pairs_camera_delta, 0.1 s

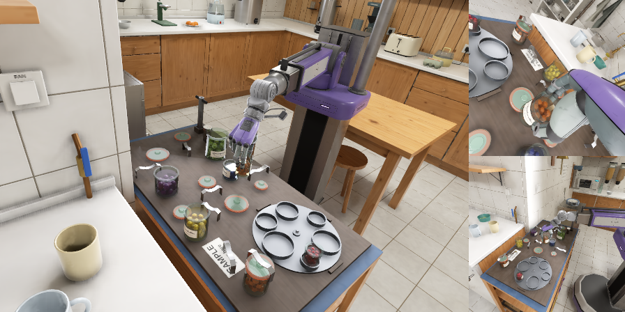R 30 14 952, -12 83 54, -45 44 -78, 45, tips 15 15 122, 24 76 123, 7 74 123, -8 29 64, -17 31 57. Base. Camera 674, 11 -83 -54

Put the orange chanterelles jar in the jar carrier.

position x=+50 y=+21 z=-13 rotation rx=+0.2 ry=-2.2 rz=-2.2 grip=-15 thumb thumb_x=+2 thumb_y=+25 thumb_z=-6 index index_x=-1 index_y=-11 index_z=-2 middle middle_x=+0 middle_y=-12 middle_z=-3 ring ring_x=+0 ring_y=+0 ring_z=-1 little little_x=+0 little_y=+0 little_z=+1
